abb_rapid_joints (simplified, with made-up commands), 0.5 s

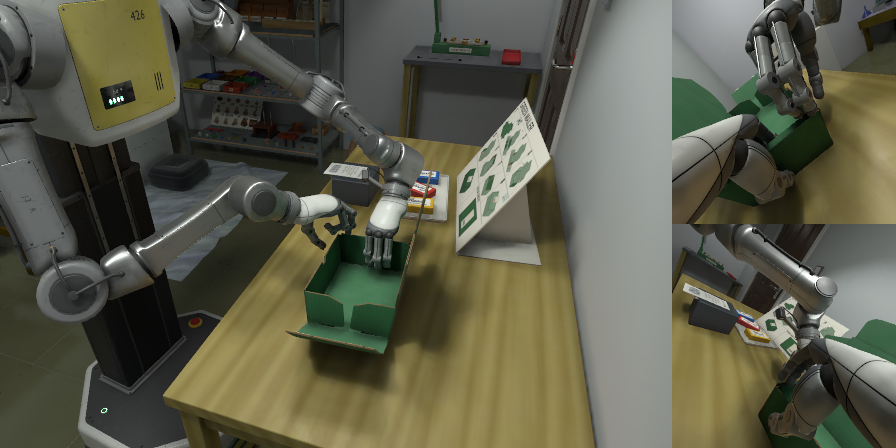R joints 19 14 -55 111 12 -51 16, 502 119 842, 18 31 -93, 56 75 36, 48, tips 13 19 134, 25 82 135, 7 83 135, -11 44 71. L joints 35 42 -46 92 88 -57 -52, 593 149 780, 1 -14 -99, -8 99 -14, 3, tips 17 -41 132, 23 -61 134, 4 -60 130, -14 -58 127. Torso joints 768. Base. Camera 875 -633 1403, -37 76 -54, 90 44 0
T_ROB_R: MoveAbsJ [19.0,14.1,-54.9,111.0,12.3,-50.6,16.2], v10, fine, tool0;
T_ROB_R: g_MoveTo 47.7;
T_ROB_R: Set_thumb [13.4,18.9,134.0];
T_ROB_R: Set_index [25.4,82.3,135.4];
T_ROB_R: Set_middle [6.8,83.3,135.5];
T_ROB_R: Set_ring [-11.0,43.6,71.0];
T_ROB_L: MoveAbsJ [34.6,41.8,-45.7,92.2,87.8,-56.9,-52.5], v10, fine, tool0;
T_ROB_L: g_MoveTo 3.0;
T_ROB_L: Set_thumb [17.2,-41.2,132.1];
T_ROB_L: Set_index [23.3,-61.0,133.7];
T_ROB_L: Set_middle [3.7,-59.8,130.2];
T_ROB_L: Set_ring [-14.0,-58.0,127.2];
Set_torso [768.2];
Set_base [0.0,0.0,0.0];

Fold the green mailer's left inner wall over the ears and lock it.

T_ROB_R: MoveAbsJ [19.2,13.9,-55.1,110.1,12.8,-51.3,16.3], v10, fine, tool0;
T_ROB_R: g_MoveTo 46.7;
T_ROB_R: Set_thumb [13.8,18.9,134.0];
T_ROB_R: Set_index [25.6,81.8,135.2];
T_ROB_R: Set_middle [6.2,80.6,137.0];
T_ROB_R: Set_ring [-11.0,43.7,71.0];
T_ROB_L: MoveAbsJ [36.5,42.4,-48.6,94.3,81.9,-58.7,-45.3], v30, fine, tool0;
T_ROB_L: g_MoveTo 0.0;
T_ROB_L: Set_thumb [24.3,-75.0,113.2];
T_ROB_L: Set_index [22.0,-47.1,127.8];
T_ROB_L: Set_middle [5.0,-48.7,123.4];
T_ROB_L: Set_ring [-12.3,-47.8,122.0];
